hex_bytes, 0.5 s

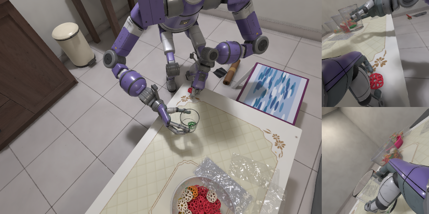R 46 624 303, 98 12 -15, -15 -1 -99, 70, tips 15 7 125, 21 94 128, 4 90 126, -12 89 122. L 96 754 551, -29 95 5, 17 0 98, 31, tips 16 -15 108, 16 -80 109, 6 -43 74, -10 -40 66. Camera 752, -9 85 52, 99 11 0

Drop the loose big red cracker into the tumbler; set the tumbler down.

8008008018008008006EB8008008008008008008008008008008008007FF800800800800800CBE8147937E78128767E7800800800800800800
